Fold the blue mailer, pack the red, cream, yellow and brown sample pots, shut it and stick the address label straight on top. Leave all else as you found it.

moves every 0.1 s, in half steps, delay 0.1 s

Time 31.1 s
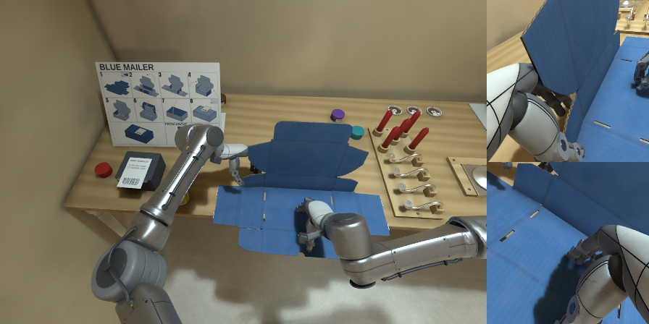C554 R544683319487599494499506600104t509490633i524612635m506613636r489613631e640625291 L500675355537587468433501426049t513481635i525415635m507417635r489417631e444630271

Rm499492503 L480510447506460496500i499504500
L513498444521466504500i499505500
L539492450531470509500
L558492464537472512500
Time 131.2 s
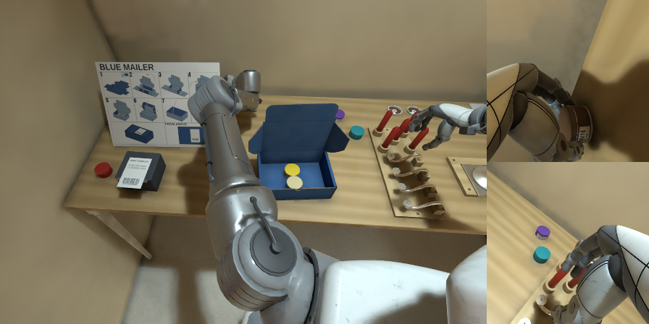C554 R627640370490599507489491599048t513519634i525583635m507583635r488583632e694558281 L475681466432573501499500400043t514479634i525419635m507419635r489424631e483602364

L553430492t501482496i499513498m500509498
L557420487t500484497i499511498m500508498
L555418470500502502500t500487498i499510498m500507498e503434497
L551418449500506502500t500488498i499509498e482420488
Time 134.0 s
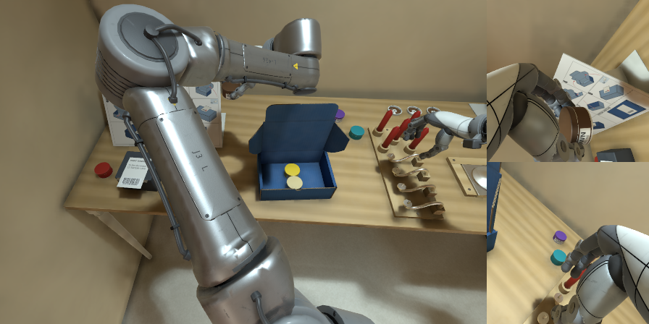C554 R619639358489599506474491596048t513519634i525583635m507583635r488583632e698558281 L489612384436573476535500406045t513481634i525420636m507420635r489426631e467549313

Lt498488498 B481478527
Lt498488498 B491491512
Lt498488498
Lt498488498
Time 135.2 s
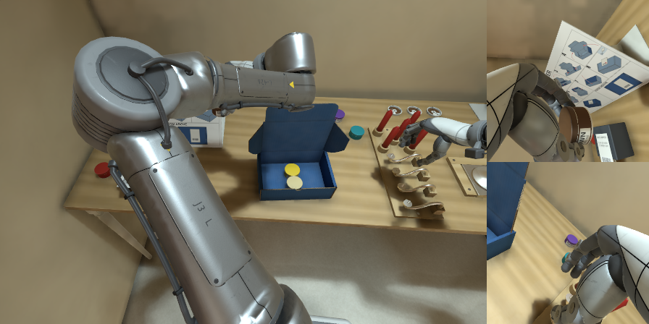C554 R616640356488599505470491595048t513519634i525583635m507583635r488583632e699558282 L485613375437573473539500408045t513481634i525420636m507420635r489426631e467549303

L519524463500510500500t498488498
L534548430500518500500t498488498
L541558415500522500500t498488498
L542562414500522500500t498488498m500505499e487512499
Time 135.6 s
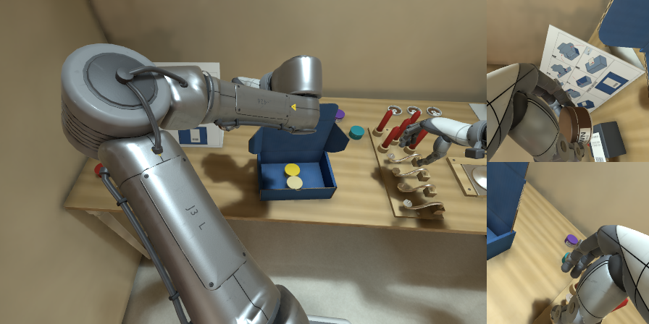C554 R616640356488599505470491595048t513519634i525583635m507583635r488583632e699558282 L491622364434573481528501404045t513481634i525420636m507420635r489426631e463551301

L545564417498522499500t498488498e497512505
L549564421499522497500t497488498e506518516
L561566444498518499500t497488498e529524538
L573568470498514499500t497488498e556530559
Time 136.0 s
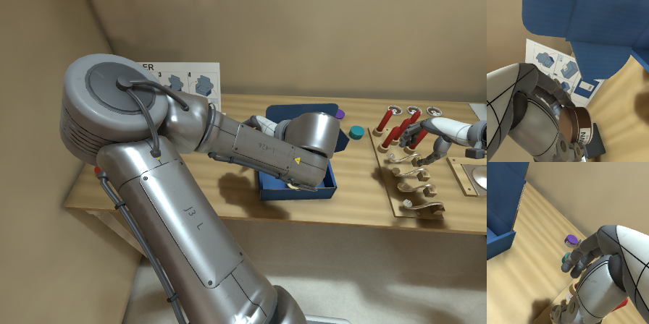C554 R616639356488599505470491595048t513519634i525583635m507583635r488583632e699558282 L502636349432573492512501401045t513481634i525420636m507420635r489426631e465555304

L581566500498510499500t497488498e579534567
L585562521t497488498
L578562532500504500500t497488498
L565562536501504498500t497488498
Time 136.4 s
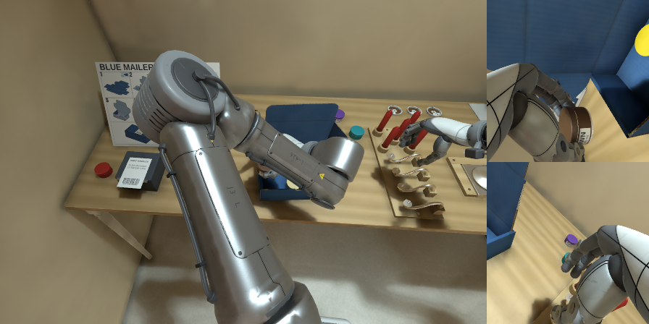C554 R616640356488599505470491595048t513519634i525583635m507583635r488583632e699558282 L522652354431572495507500400045t513481634i525420636m507420635r489426631e483563318

L538566542t497488498
L511564543t497488498e529548524
L499540526501502498500t497488498
Lt497488498i500507499
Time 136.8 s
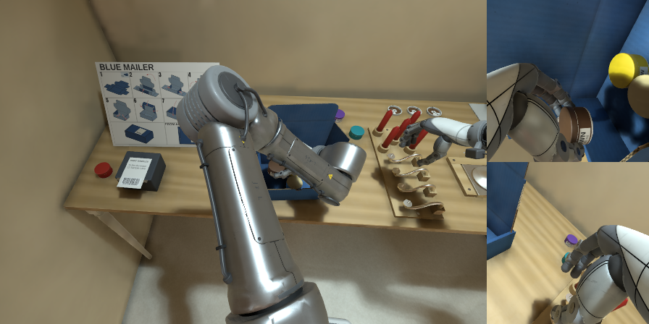C554 R616640356488599505470491595048t513519634i525583635m507583635r488583632e699558282 L525663361432573495506500400045t513481634i525420636m507420636r489426631e490572324

L498498499t497488498
Lt497488498
L498504499t497489498
L498532499t497489498
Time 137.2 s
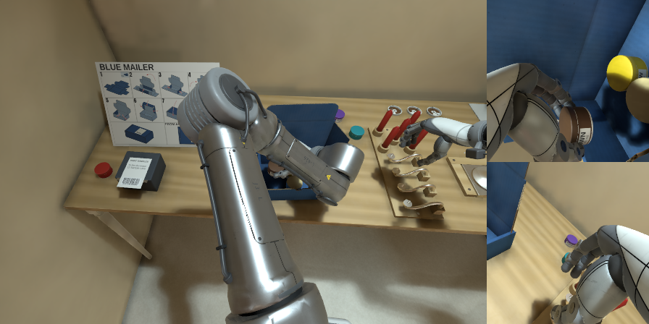C554 R616639356488599505470491595048t513519634i525583635m507583635r488583632e699558282 L525663361432573496506500400045t513481634i526420636m507420636r489426631e490572324

L499560497t497489498
L497568497t497488498
L499562497t497488498e518546513
L499548497t497488498
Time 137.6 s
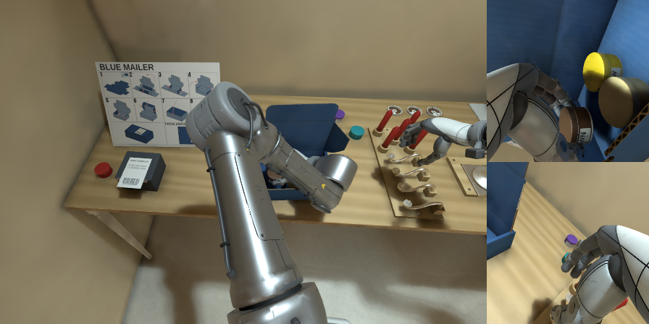C554 R616640356488599505470491595048t513519634i525583635m507583635r488583632e699558282 L525677361432573496506500400045t513481634i526420636m507420636r489426631e492582327

L499532497t497488498
L498516499t497488498
Lt497488498
Lt497488498
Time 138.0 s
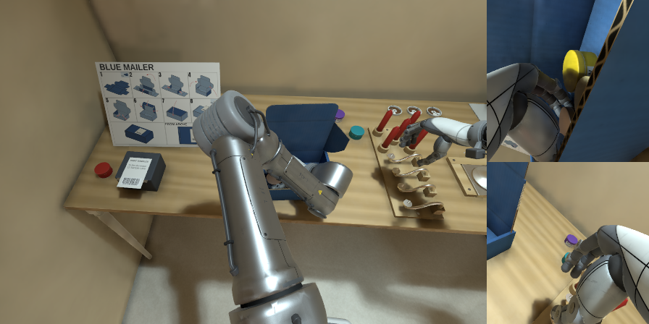C554 R616639356488599505470491595048t513519634i525583635m507583635r488583632e699558282 L525682361432573496506500400045t513481634i526420636m507420636r489426631e493586328

L499498497t497488498
L499498497500498500500t497491499i499505499m500503499
Lt499497500i500502500m500501500
Lt500501500i500499500m500499500
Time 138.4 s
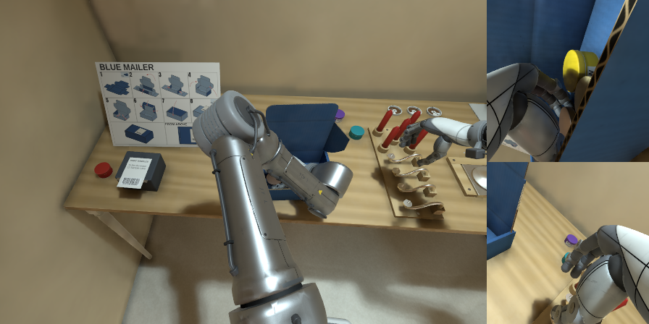C554 R616640356488599505470491595048t513519634i525583635m507583635r488583632e699558282 L525682361432573495507500400045t513481634i525420636m507419636r489426631e493586328

Lr500499500
Li500499500m500499500r500498500
Lt500501500i500499500m500499500
Lt500503500i500497500m500497500r500496500
Lt499507500i500492500m500493500r500492500
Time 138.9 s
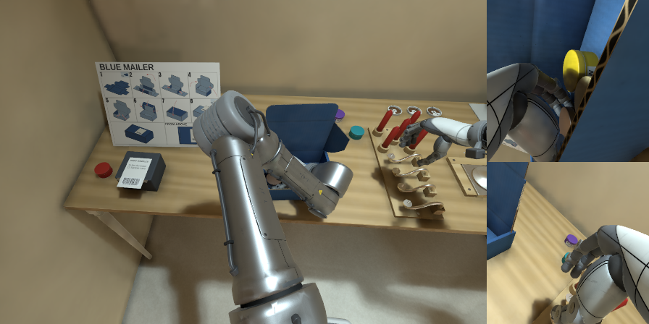C554 R616640356488599505470491595048t513519634i525583635m507583635r488583632e699558282 L525682361432573495507500400050t513484634i526417636m507417636r489423631e493586328

Lt499508500i499490500m500491500r500487500
Lm500492500r500486500
hold
hold
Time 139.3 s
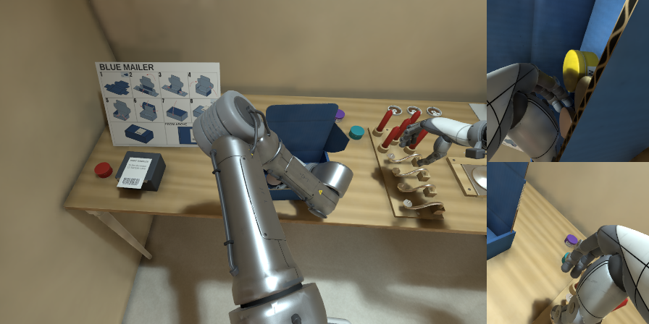C554 R616640356488599505470491595048t513519634i525583635m507583635r488583632e699558282 L525682361432573495507500400068t512491634i525408636m507407636r489407631e493586328

L498492499
L498454499t500499500
L500412496e484438486
L497396479e479426479
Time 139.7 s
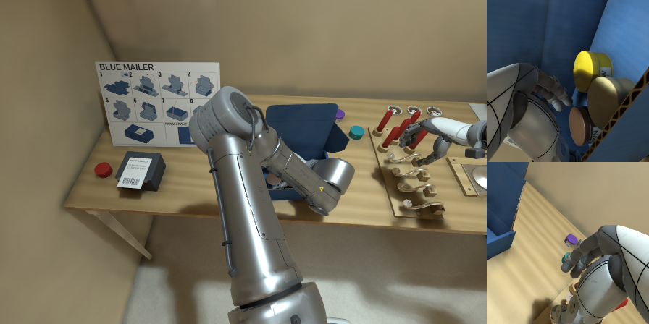C554 R616640356488599505470491595048t513519634i525583635m507583635r488583632e699558282 L525672361432573496507500400067t512491634i525408636m507407636r489407631e491579326

L490402460e468432474
L468426437500500491500e438446463
L437452422500498480500e396460443
L398472444502496463500e339482404
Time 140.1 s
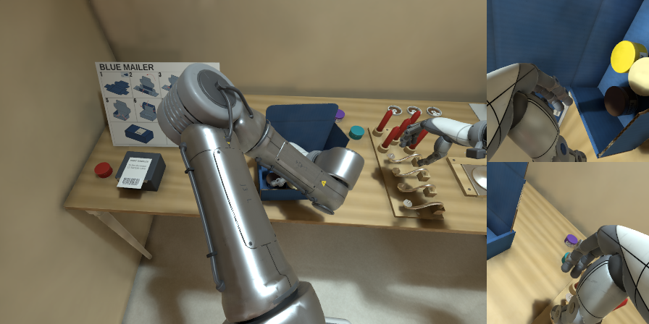C554 R617640356488599505470491595048t513519634i525583635m507583635r488583632e699558282 L518656349438578497506501400067t512491634i525408636m507407636r489407631e476566317

L370482475504496449500e299500352
L355486490504496443500e300516309
L354488492504496443500e335522285
L357490491505496441500e378522281
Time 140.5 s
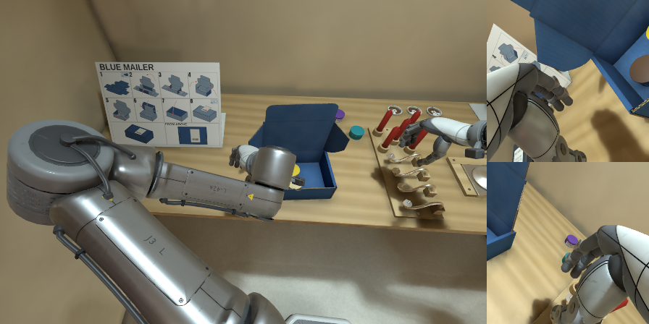C554 R616639356488599505470491595048t513519634i525583635m507583635r488583632e699558282 L491654346473596498509500400067t512491634i525408636m507407636r489407631e436568279

L367490492506498443500
L416492496505498465500
L468496498
hold
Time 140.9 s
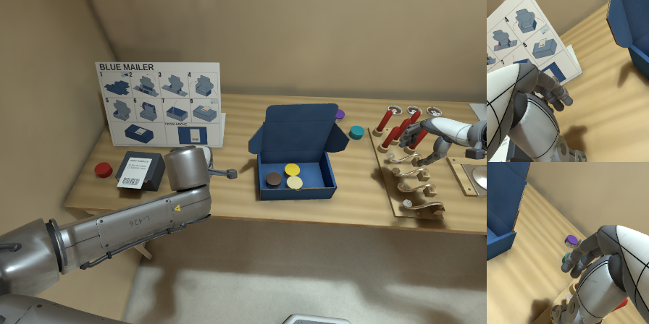C554 R616640356488599505470491595048t513519634i525583635m507583635r488583632e699558282 L473653345500600500510500401067t512491634i525408636m507407636r489407631e426571252

L503498499500500500500
hold
hold
L499498497
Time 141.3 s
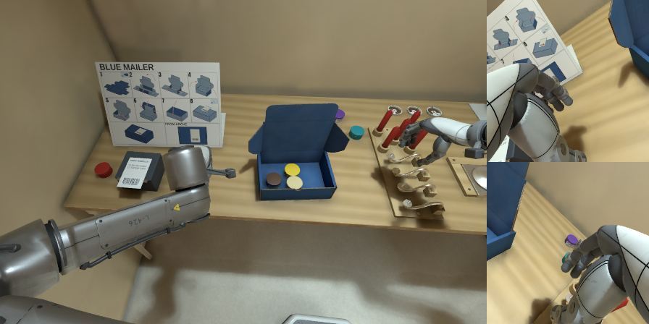C554 R616639356489599505470491595048t513519634i525583635m507583635r488583632e699558282 L473653345500600500510500401067t512491634i525408636m507407636r489407631e426571252

hold
hold
Le498510504
hold
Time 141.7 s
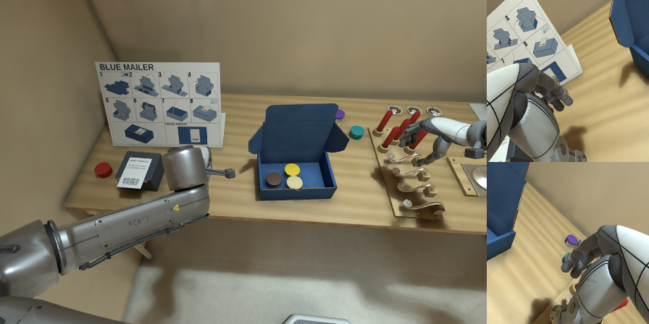C554 R616640356489599505470491595048t513519634i525583635m507583635r488583632e699558282 L473653345500600500510500401067t512491634i525408636m507407636r489407631e426571251

hold
Le497510503
hold
hold
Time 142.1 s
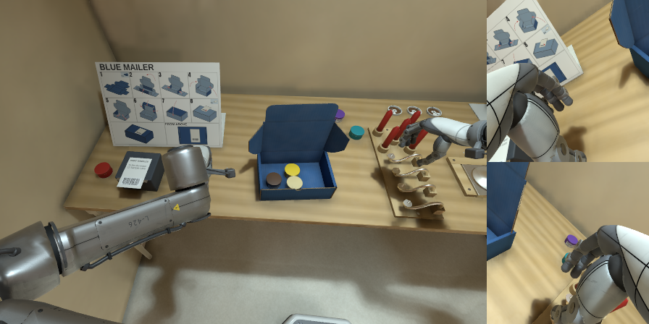C554 R616640356489599505470491595048t513519634i525583635m507583635r488583632e699558282 L473653345500600500510500401067t512491634i525408636m507407636r489407631e425573251

Le497512503
hold
hold
Le497514503
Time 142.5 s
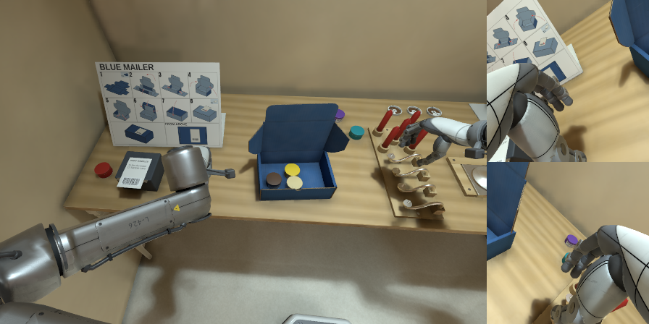C554 R616640356489599505470491595048t513519634i525583635m507583635r488583632e699558282 L473653345500600500510500401067t512491634i525408636m507407636r489407631e425574251

hold
Le496518500
hold
Le495524502
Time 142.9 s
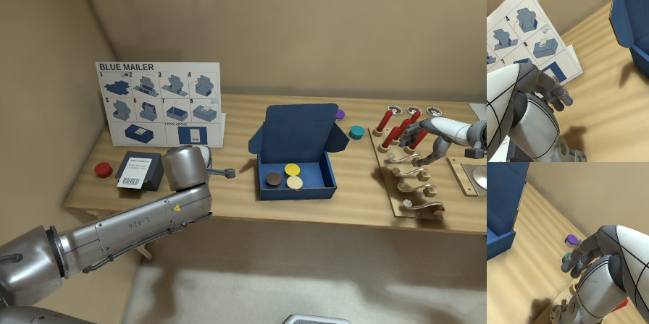C554 R616640356489599505470491595048t513519634i525583635m507583635r488583632e699559282 L473653345500600500510500401067t512491634i525408636m507407636r489407631e424576250

Le493530501
Le492534498
Le492540498
Le491554500
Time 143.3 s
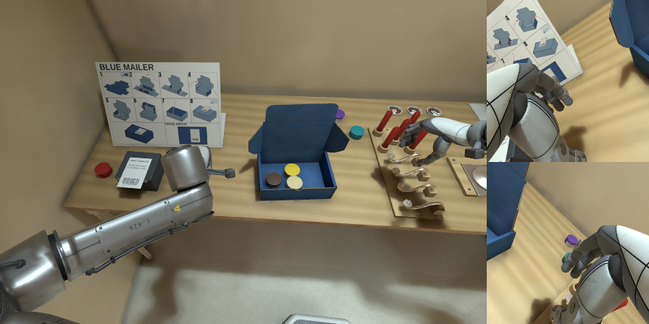C554 R616640356488599505470491595048t513519634i525583635m507583635r488583632e699558282 L473653345500600500510500401067t512491634i525408636m507407636r489407631e423582249

Le489568499
Le491582500
Le495600502
Le498614504
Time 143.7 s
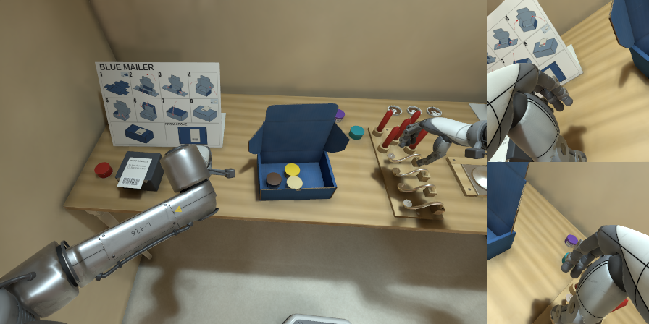C554 R616639356488599505470491595048t513519634i525583635m507583635r488583632e699558282 L473653345500600500510500401067t512491634i525408636m507407636r489407631e420598248

Le506618507
Le513616510
Le515574516
hold
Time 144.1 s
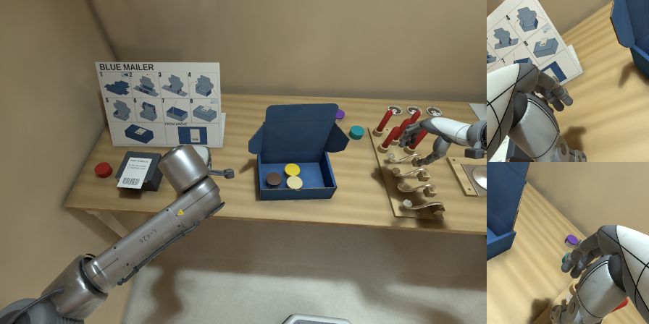C554 R616639356489599505470491595048t513519634i525583635m507583635r488583632e699558282 L473653345500600500510500401067t512491634i525408636m507407636r489407631e422620249

hold
hold
hold
L455500512500498500500
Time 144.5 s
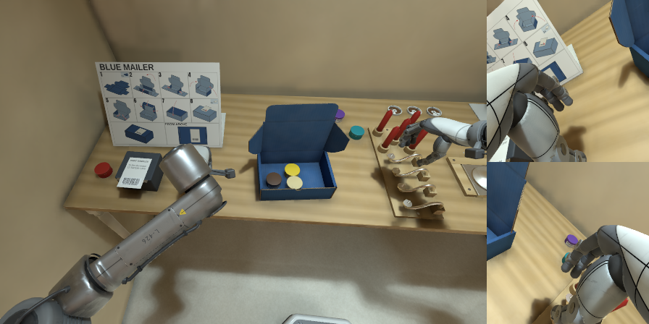C554 R616640356489599505470491595048t513519634i525583635m507583635r488583632e699558282 L472653345500600500510500401067t512491634i525408636m507407636r489407631e422620249

L407504525
L387506530500496500500
L387504530502496501500
L389504530502496501500
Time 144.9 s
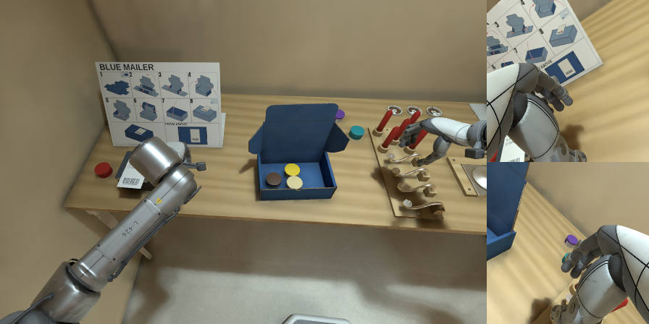C554 R616639356489599505470491595048t513519634i525583635m507583635r488583632e699558282 L448655352501600500513499401067t512491634i525408636m507407636r489407631e421618244

L389504530502496501500
L389504530501496503500
L389504530501496503500
L389504530502496501500
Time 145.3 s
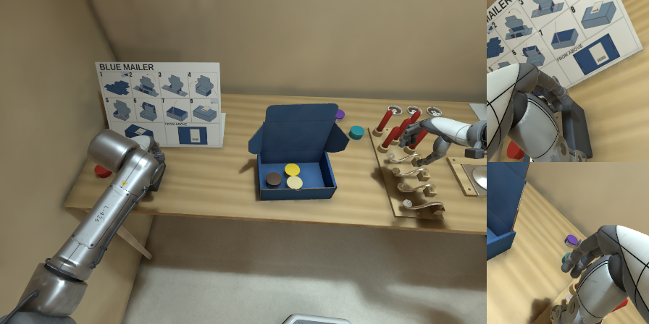C554 R616640356489599505470491595048t513519634i525583635m507583635r488583632e699558282 L424656359501600499515499401067t512491634i525408636m507407636r489407631e421617246

L389506530502496501500
L388504532503496503500
L389504530503496503500
L389504530501494503500
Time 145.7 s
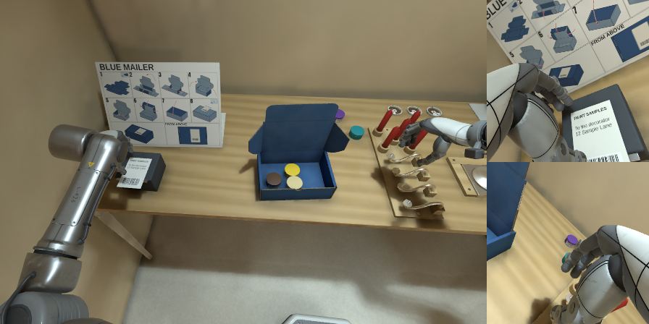C554 R616640356489599505470491595048t513519634i525583635m507583635r488583632e699558282 L399658366501600500518499402067t512491634i525408636m507407636r489407631e423617255

L391504531
L398502530503496503500
L406502527503496503500
L433500517
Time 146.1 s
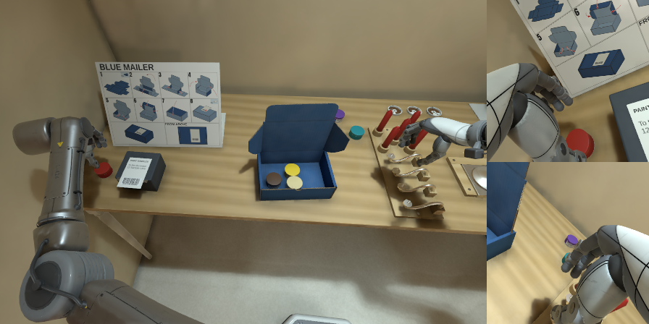C554 R616640356489599505470491595048t513519634i525583635m507583635r488583632e699558282 L379659372502600500520500402067t512491634i525408636m507407636r489407631e430616274

L472498507500498504500
hold
hold
hold
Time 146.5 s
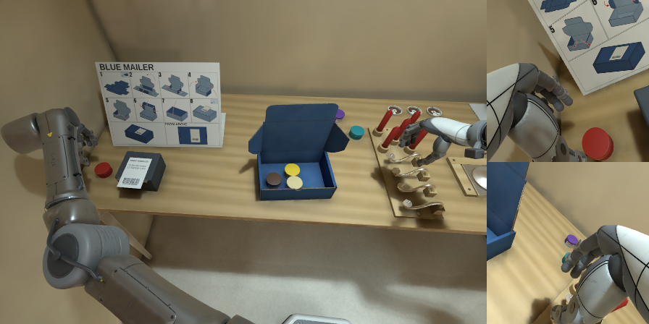C554 R616639356489599505470491595048t513519634i525583635m507583635r488583632e699558282 L376659373500600500521500402067t512491634i525408636m507407636r489407631e432615279

L502532496
L503566495
L501572494
L501558494
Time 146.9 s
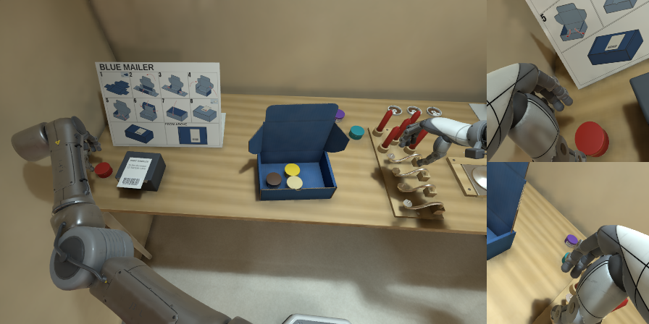C554 R616640356489599505470491595048t513519634i525583635m507583635r488583632e699558282 L375671373500600500521500402067t512491634i525408636m507407636r489407631e434620280

L503546495
L504538495
L503534497
L503530499
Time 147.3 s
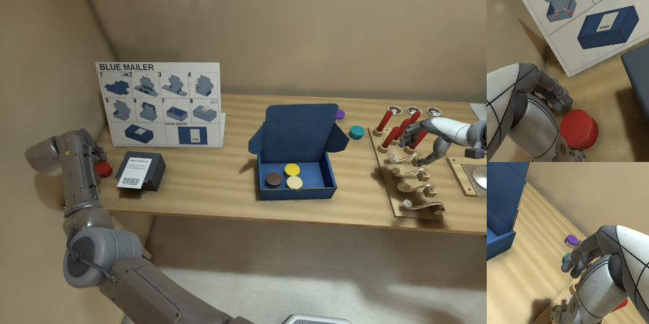C554 R616639356489599505470491595048t513519634i525583635m507583635r488583632e699558282 L375682373500600500521500402067t512491634i525408636m507407636r489407631e436624281

L503518497
hold
hold
hold
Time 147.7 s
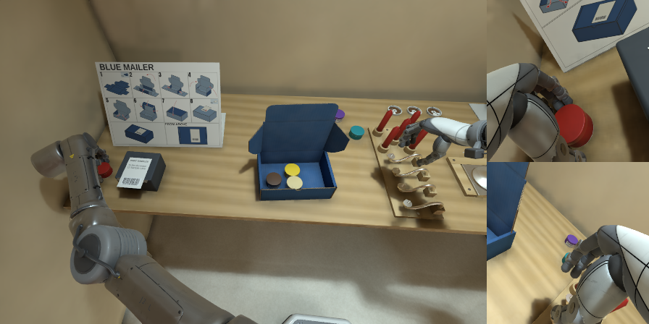C554 R616640356489599505470491595048t513519634i525583635m507583635r488583632e699558282 L375683372500600500521500402067t512491634i525408636m507407636r489407631e436625282

hold
hold
hold
L505496498
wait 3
